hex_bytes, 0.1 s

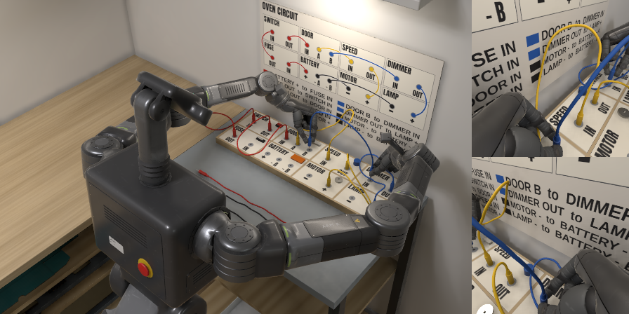R 352 1119 1222, -53 82 20, 38 2 93, 0, tips 15 35 125, 16 56 126, 7 44 67, -10 42 60, -22 40 54. L 178 1119 1378, 16 82 -55, -96 0 -27, 0, tips 15 -36 125, 16 -57 127, 7 -44 68, -10 -42 60, -22 -40 55. Base. Camera 1186, -3 65 76, 100 5 0

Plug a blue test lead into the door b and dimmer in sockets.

7F57FE81A8187FD80FFFF8008008008008008008008008008008008008008008007F57FA809800800800FFF800800800800800800800800800800800800800800800800800800
